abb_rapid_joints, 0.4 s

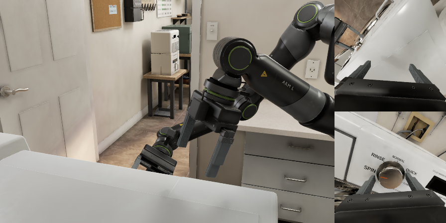R joints 31 17 44 -80 49 -126, 708 -214 898, 68 69 -25, 70 -52 48, 86. L joints 59 -12 67 -3 -104 20, 679 2 1085, 32 -8 -95, 4 100 -7, 110. Torso joints 815. Camera 972 467 1373, -42 -85 -33, -90 44 -1
T_ROB_R: MoveAbsJ [30.9,17.1,44.3,-79.8,49.2,-126.4], vmax, fine, tool0;
T_ROB_R: g_MoveTo 86.0;
T_ROB_L: MoveAbsJ [58.7,-12.4,67.3,-3.2,-104.1,19.6], vmax, fine, tool0;
T_ROB_L: g_MoveTo 110.0;
Set_torso [814.7];

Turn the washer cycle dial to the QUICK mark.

T_ROB_R: MoveAbsJ [31.5,16.6,43.2,-79.6,48.4,-127.2], vmax, fine, tool0;
T_ROB_R: g_MoveTo 57.0;
